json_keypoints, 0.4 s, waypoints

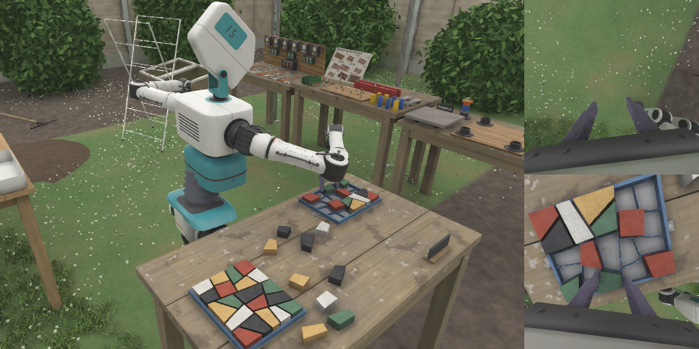R 449 -276 39, 0 0 -100, -93 36 0, 58. L 222 625 70, 1 0 -100, 49 -87 0, 68. Base. Camera -665 -1284 873, 53 71 -47, 81 -59 1
{"right": {"points": [449.1, -276.3, 159.4, 485.6, -290.5, 39.4, 412.8, -262.3, 39.3]}, "left": {"points": [221.5, 624.4, 190.0, 243.5, 586.5, 70.0, 200.7, 663.0, 70.0]}, "base": [0.0, 0.0, 0.000]}

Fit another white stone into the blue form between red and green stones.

{"right": {"points": [447.5, -277.0, 165.5, 485.7, -292.2, 45.5, 409.6, -261.9, 45.4]}, "left": {"points": [221.3, 624.3, 190.1, 242.9, 586.4, 70.1, 200.8, 663.3, 70.2]}}
